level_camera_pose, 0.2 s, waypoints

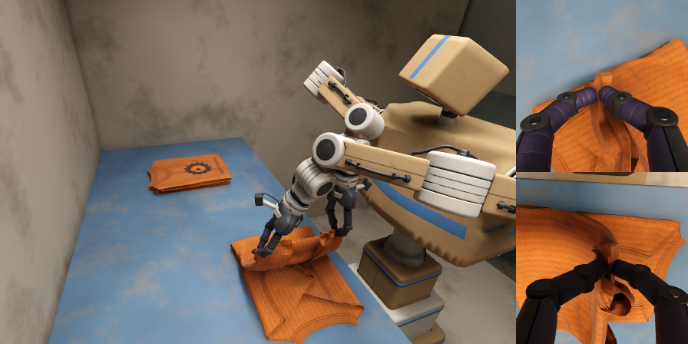R 231 499 612, 1 100 -1, 35 -2 -94, 1, tips 0 -2 144, 0 15 145. L 28 501 535, -44 90 6, 6 -4 100, 0, tips 0 5 146, 0 -12 146. Base. Camera 662, 2 47 88, 100 -4 0
R558625403501600499535498406001t500500500i500500500 L507625384456590506506496600000t500500500i500500500 B500500500

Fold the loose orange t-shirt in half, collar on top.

R558630400500600500535500406000t500523485i500464479 L508629381456589508504493600000t500474482i500539475 B500501500
